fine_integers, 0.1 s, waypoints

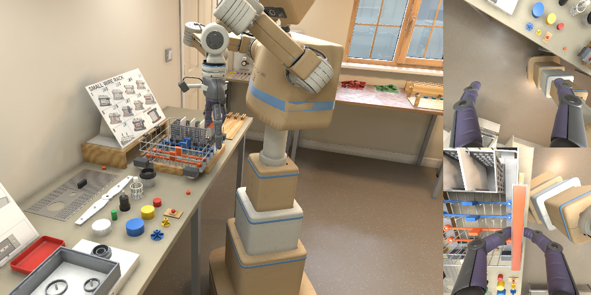R 240 -149 194, 0 0 -100, -86 50 0, 13, tips 0 -15 145, 0 15 146. L 370 423 397, 0 0 -100, 0 -100 0, 126, tips 0 75 146, 0 -74 147. Base. Camera 529 1186 725, -21 -88 -43, -98 22 3
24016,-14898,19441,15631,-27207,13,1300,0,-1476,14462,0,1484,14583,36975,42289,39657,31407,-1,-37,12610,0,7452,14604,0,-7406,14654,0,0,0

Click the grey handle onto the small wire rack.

23967,-14940,19278,15655,-27226,-31,0,0,1126,12970,0,-2443,12043,36975,42342,39637,31411,-2,-23,12610,0,7452,14604,0,-7406,14654,1,0,0
